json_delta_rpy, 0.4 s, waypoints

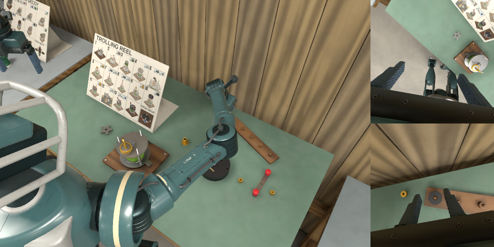R 665 -456 63, 43 -25 -87, -49 -87 0, 46. L 438 208 415, 0 0 -100, 0 -100 0, 110. Base. Camera -223 -403 990, 64 9 -77, 11 -99 -3

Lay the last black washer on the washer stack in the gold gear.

{"right": {"position": {"x": -1.4, "y": -1.6, "z": -31.6}}, "left": {"position": {"x": 0.0, "y": 0.1, "z": 0.2}}, "base": {"forward": 0.1, "left": 0.0, "turn_left": 0.0}}
